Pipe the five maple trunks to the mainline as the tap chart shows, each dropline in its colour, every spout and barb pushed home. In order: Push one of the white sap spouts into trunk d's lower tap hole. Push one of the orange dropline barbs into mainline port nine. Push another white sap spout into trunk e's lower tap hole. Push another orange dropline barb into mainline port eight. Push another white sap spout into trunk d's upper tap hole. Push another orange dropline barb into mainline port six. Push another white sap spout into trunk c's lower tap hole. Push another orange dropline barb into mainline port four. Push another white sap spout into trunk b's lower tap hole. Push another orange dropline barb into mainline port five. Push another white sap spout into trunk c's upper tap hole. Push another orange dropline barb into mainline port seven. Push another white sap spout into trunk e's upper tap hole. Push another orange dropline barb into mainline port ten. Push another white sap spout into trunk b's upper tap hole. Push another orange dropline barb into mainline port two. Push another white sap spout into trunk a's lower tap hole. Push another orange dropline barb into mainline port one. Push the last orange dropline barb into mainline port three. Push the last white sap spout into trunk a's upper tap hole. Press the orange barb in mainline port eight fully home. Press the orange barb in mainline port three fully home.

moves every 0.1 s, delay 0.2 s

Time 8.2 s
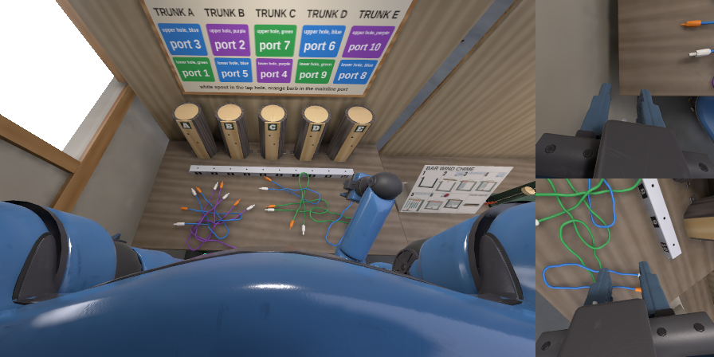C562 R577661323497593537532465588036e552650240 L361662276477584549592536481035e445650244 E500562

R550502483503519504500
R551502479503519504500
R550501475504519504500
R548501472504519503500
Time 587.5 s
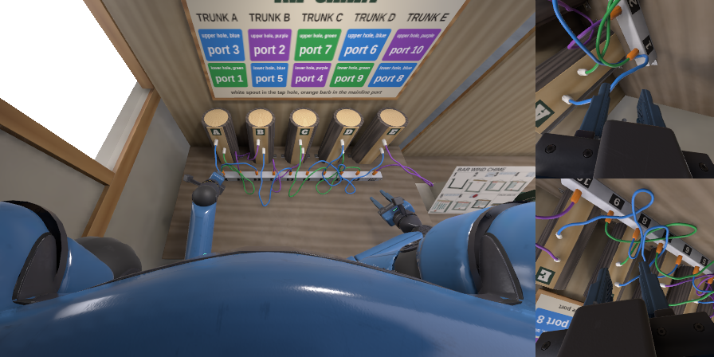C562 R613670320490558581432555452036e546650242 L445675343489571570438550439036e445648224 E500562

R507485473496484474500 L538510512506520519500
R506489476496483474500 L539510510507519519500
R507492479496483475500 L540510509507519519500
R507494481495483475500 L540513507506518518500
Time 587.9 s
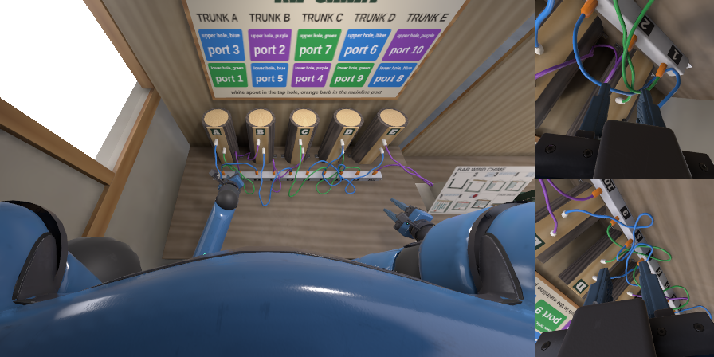C562 R617662307495564576471572437036e547650243 L461680349491561579411532466036e441649227 E500562

R506497484495482476500 L538518506506516517500
R505499486495481477500 L531525506505513513500
R505500488495481477500 L523529505503509509500
R505502489495482477500 L514525504502505505500
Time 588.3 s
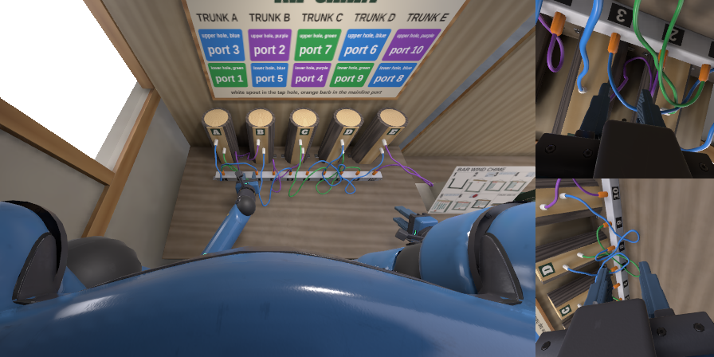C562 R620660299500570572516571431036e547650244 L478687353497552585401507492036e440650233 E500562

R506502490494481477500 L507517502501502502500
R506502489494481477500 L502508501
R507502489494481478500 L501502500
R509502489493480479500
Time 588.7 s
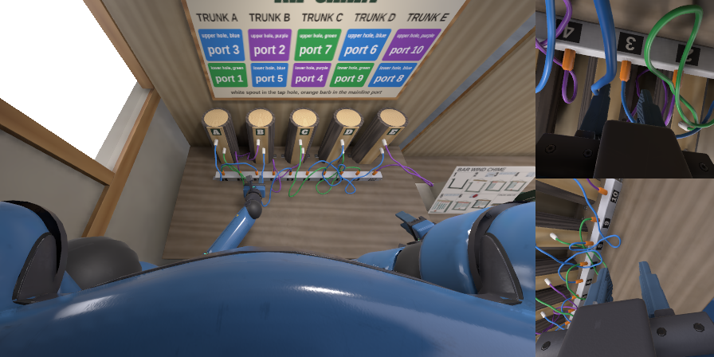C562 R622660294505574567558552438036e547650244 L484697354499550587400500498036e443650237 E500562

R512501490492479479500
R513501490492480479500 L500500500
R513501490492480480500
R513501490492479480500
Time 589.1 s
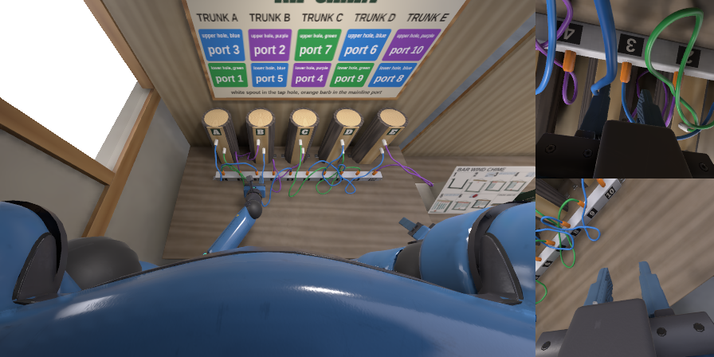C562 R627661290511578562587522457036e549650245 L484697354499550587400500498036e443650238 E500562

R512501490491479480500
R512501489491479481500
R512501489491479482500
R511501490491480484500
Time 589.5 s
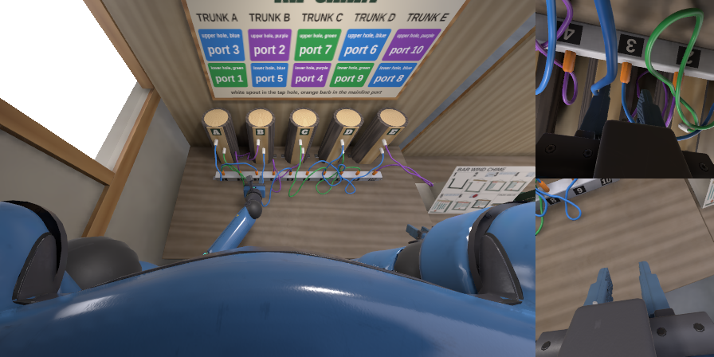C562 R632662286516581556599490486036e552650245 L484697354499550587400500498036e443650238 E500562

R510501492492483486500
R507500494494488490500
R504500496496493494500
R501499498498497497500
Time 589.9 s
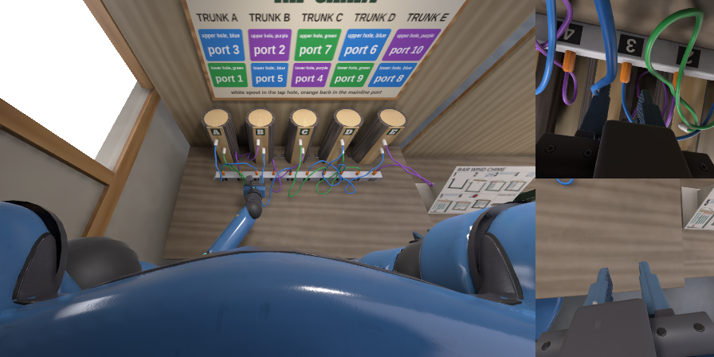C562 R637662282520583552593467516036e554650245 L484697354499550587400500498036e443650238 E500562

hold
R500500500
hold
L500501501500500501497
L500507506
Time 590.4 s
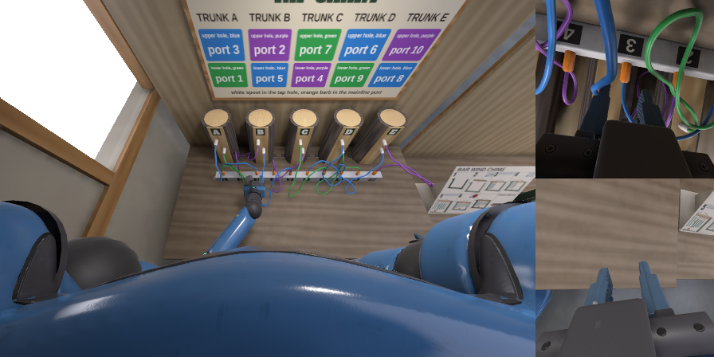C562 R638662281521584550591464521036e555650245 L484697354499550587400500498036e443650238 E500562

L500513512499500500494
L500514516
L500513517
L500509516
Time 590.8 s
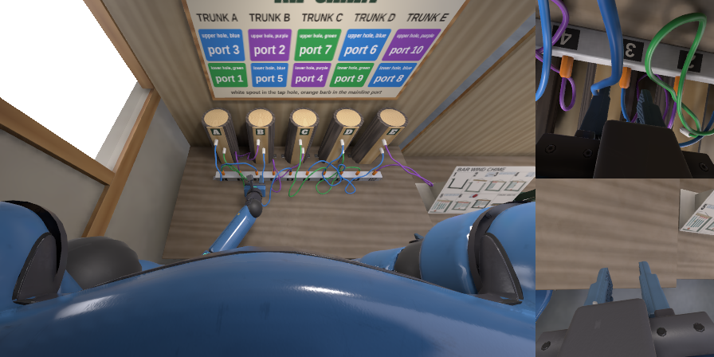C562 R638662281521584550591464521036e555650246 L484700357498550586400500498034e444650240 E500562

L500504514
L500502511
L500500509
L499500505
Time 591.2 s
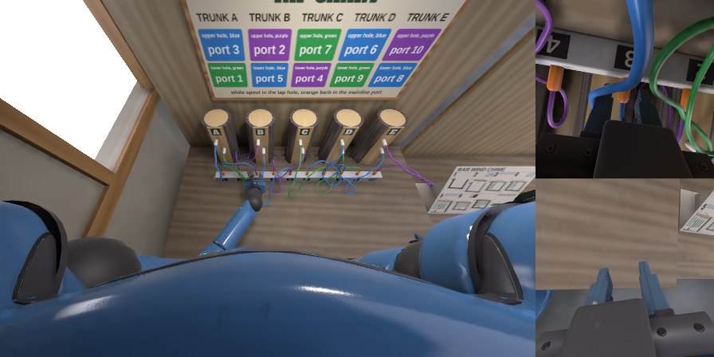C562 R638662281521584550591464521036e555650245 L484704364498551586400500498030e448650246 E500562

hold
hold
L500500500500500501470
hold
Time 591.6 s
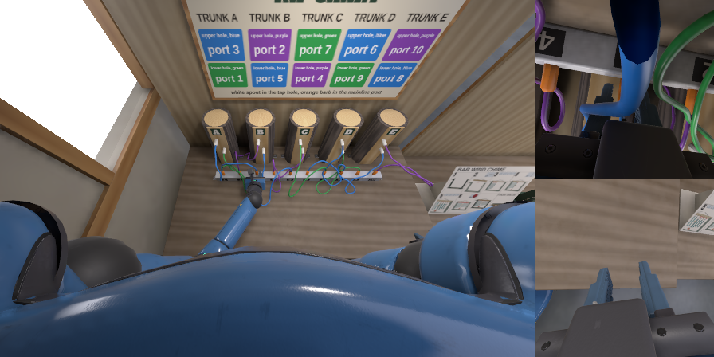C562 R638662281521584550591464521036e555650245 L484704367499551586400500498030e449650248 E500562

hold
hold
hold
hold
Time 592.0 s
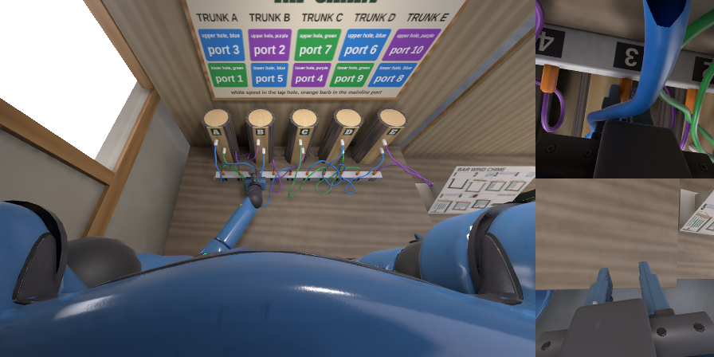C562 R638662281521584550591464521036e555650245 L484704367498551586400499498015e449650249 E500562

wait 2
L500502500
L501505500
L500508500
L500510500
L500510500
L500511500
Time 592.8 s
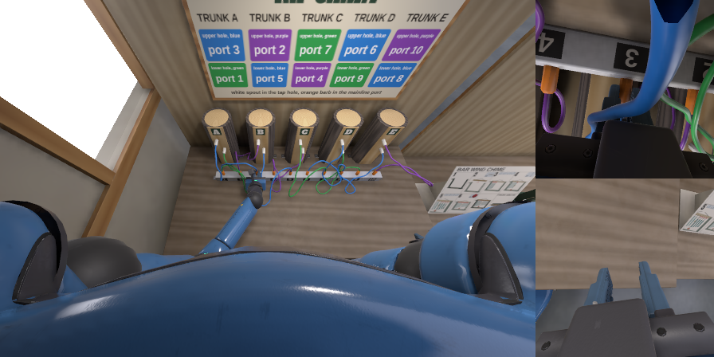C562 R638662281521584551591464521036e555650246 L484705367498549587400499498015e450650250 E500562

hold
hold
L499508500
L499505500
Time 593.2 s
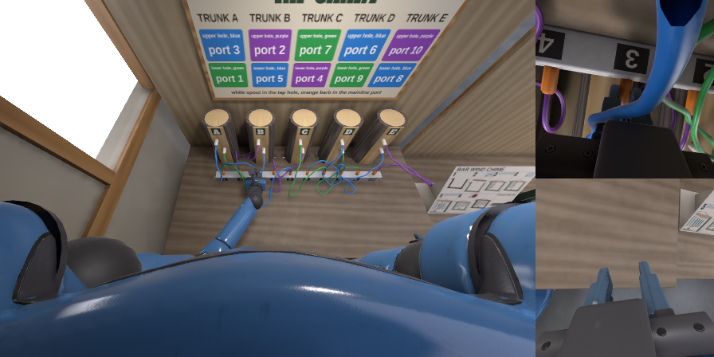C562 R638662281521584551591464521036e555651247 L484705368498548588400499498015e450650250 E500562

L500502500
L500500500
hold
L500499500
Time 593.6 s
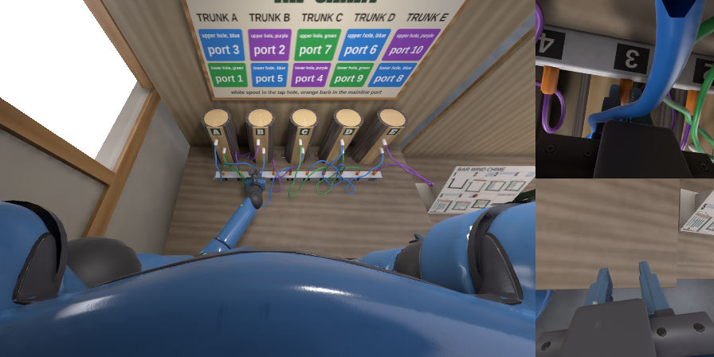C562 R638662281521584550591464521036e555650246 L484705367498550587400499498015e449650249 E500562

hold
hold
L500499500500500500515
hold
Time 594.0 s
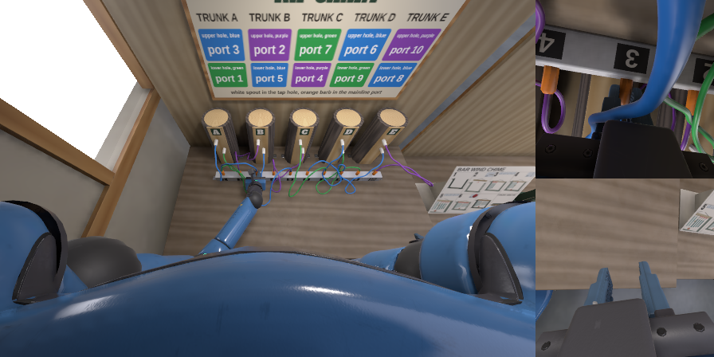C562 R638662281521584550591464521036e555650245 L484705367498551586400499498015e449650249 E500562

hold
hold
hold
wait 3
L500500494500500500503
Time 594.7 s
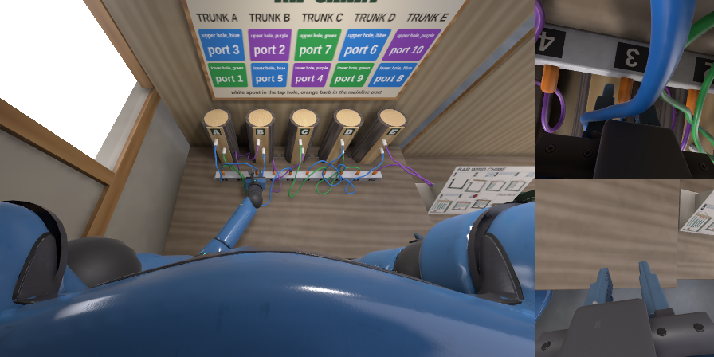C562 R638662281521584550591464521036e555650245 L484704367498550586400499498030e449650249 E500562

L500498485
L500495476500500500503
L500492469
L497486464500499499500
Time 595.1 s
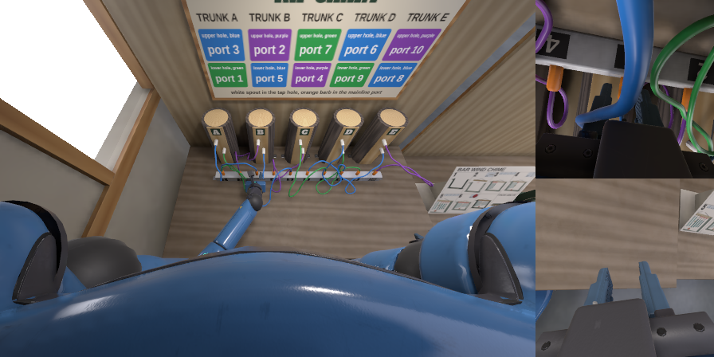C562 R638662281521584550591464521036e555650245 L484704362498551586400499498036e448650246 E500562

L493479460499497497500
L485477466498493494500
L473480480496487489500
L465484492495483485500
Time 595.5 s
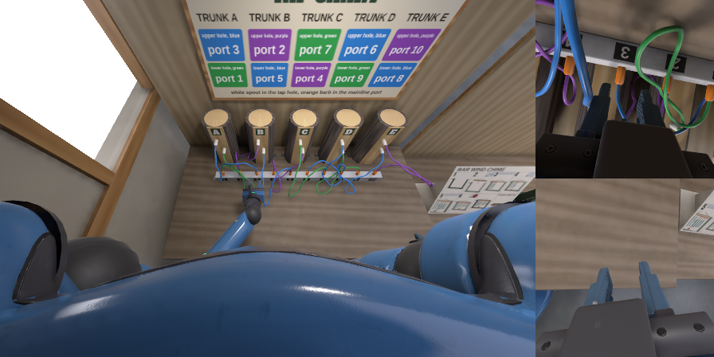C562 R638662281521584550591464521036e555650246 L483698348498551586400501496036e440650234 E500562

L463487497495482484500
L463488498494482484500
L463488497494481483500
L463489495495481483500
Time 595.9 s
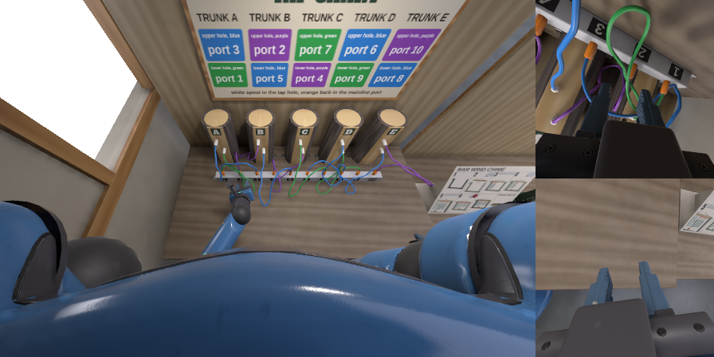C562 R638662281521584550591464521036e555650245 L467690342489560580408523470036e436648225 E500562

L464488494495481483500
L464487494495481483500
L464487493495480483500
L465487491495480482500
